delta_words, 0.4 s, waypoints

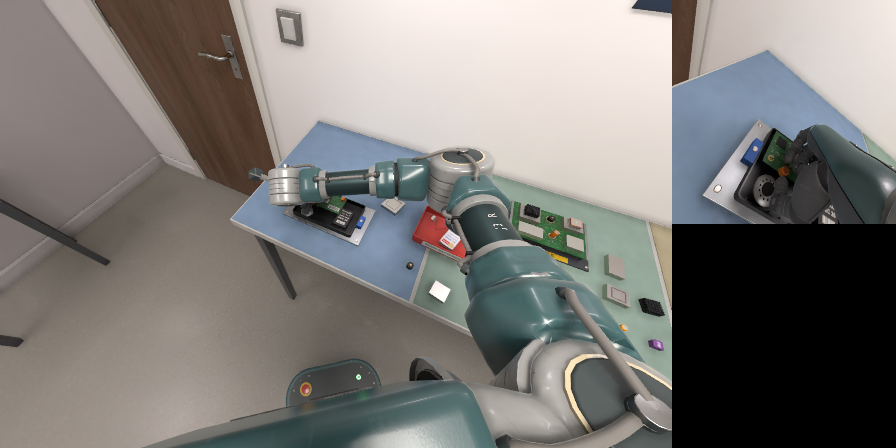R -66 562 441, 1 100 4, 44 -4 90, 10, tips 17 29 106, 18 65 107, 7 44 74, -10 40 66, -22 39 60. Base. Head -11 57. Camera 587, 0 84 55, 100 0 0

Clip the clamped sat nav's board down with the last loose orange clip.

R down 1 near 1 close 7t500504500i500494500m500500500r500500500l500501500 B500500500
